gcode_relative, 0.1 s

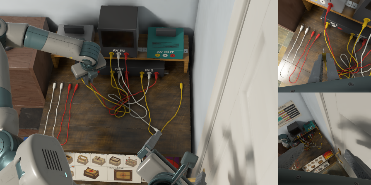R 304 -221 677, 66 30 -69, 5 -93 -36, 128. L 537 401 167, 7 25 -97, 95 -31 -1, 11. Base. Camera -41 -419 1527, 41 38 -83, 66 -75 -1

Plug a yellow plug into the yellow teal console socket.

T1 G91 G1 X0.4 Y-0.1 Z-0.1
T2 G91 G1 X24.0 Y-12.1 Z0.2 A0.0 B-0.2 C-2.9 S0.2
